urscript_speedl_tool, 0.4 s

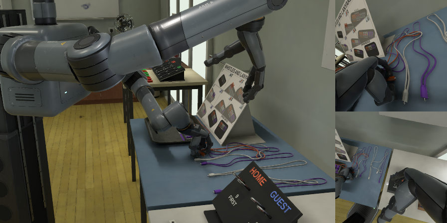R 146 172 825, -57 75 35, 79 61 0, 96, tips 17 -13 122, 29 106 123, 6 107 125, -18 107 121. L 121 558 1219, 6 100 -3, -67 2 -75, 10, tips 17 -28 108, 26 -65 109, 6 -44 74, -13 -40 67. Base. Camera 558, 0 30 95, 100 1 0

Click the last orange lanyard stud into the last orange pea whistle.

speedl(in_tool([0.000, 0.000, 0.000, 0.00, 0.00, 0.00]), a=5) # right
rq_move(0) # right
set_thumb([0.000, 0.000, 0.000]) # right
set_index([0.000, 0.000, 0.000]) # right
set_middle([0.000, 0.000, 0.000]) # right
set_ring([0.000, 0.000, 0.000]) # right
speedl(in_tool([0.000, 0.000, 0.000, 0.00, 0.00, 0.00]), a=5) # left
rq_move(247) # left
set_thumb([0.000, -0.013, -0.001]) # left
set_index([0.000, 0.013, 0.000]) # left
set_middle([0.000, 0.000, 0.000]) # left
set_ring([0.000, 0.000, 0.000]) # left
set_base([0.000, 0.000, 0.000])
